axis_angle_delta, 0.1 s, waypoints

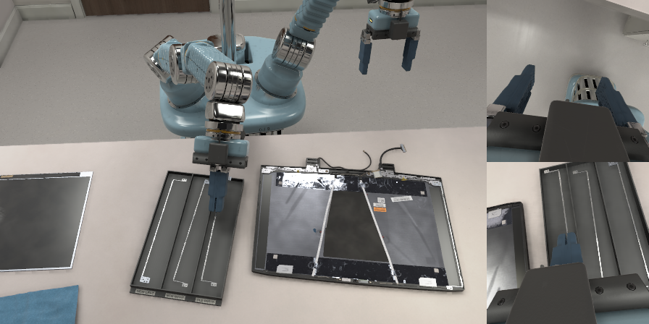R 761 -90 38, 70 -19 -68, -26 -96 0, 1. L 459 321 75, 25 0 -97, -1 -100 0, 90. Camera 1211 -85 716, -62 6 -78, 12 99 -1

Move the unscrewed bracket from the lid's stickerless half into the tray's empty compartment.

right position: 0.1 0.1 -0.5; rotation: 0.07 -0.94 0.34 0.3; gripper: 0.3
left position: -0.1 0.0 0.0; rotation: 0.01 -0.66 -0.75 0.8
